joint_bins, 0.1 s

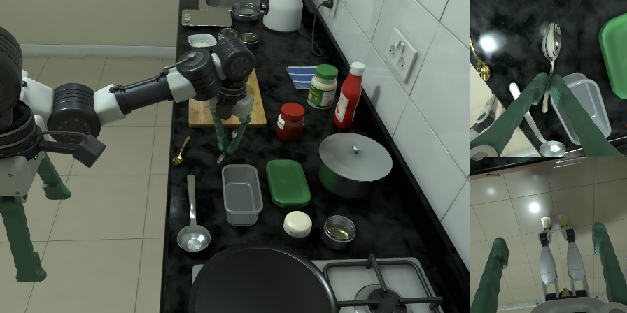R joints 155 1 -106 103 -65 37 -165, 433 11 303, 0 0 -100, 0 -100 0, 124. L joints 77 10 4 57 7 -112 40, 723 430 95, 0 1 -100, 84 -55 0, 4. Torso joints 499. Camera 640 -357 765, 10 74 -66, 100 -8 6

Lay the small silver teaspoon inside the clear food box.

128 128 128 128 128 128 128 255 130 125 122 126 136 128 141 2 128
